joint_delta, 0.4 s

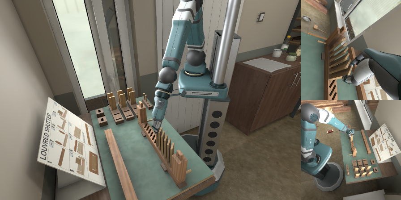R joints -70 22 122 -2 -14, 235 488 163, 15 -2 -99, 16 99 1, 19, tips 16 23 125, 15 69 125, 7 45 62. Torso joints 653. Base. Camera 146 1014 649, 18 -83 -53, -98 -18 -5

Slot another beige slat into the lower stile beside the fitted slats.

R500501500499500506t500495500i500505500m500500500 B500500500
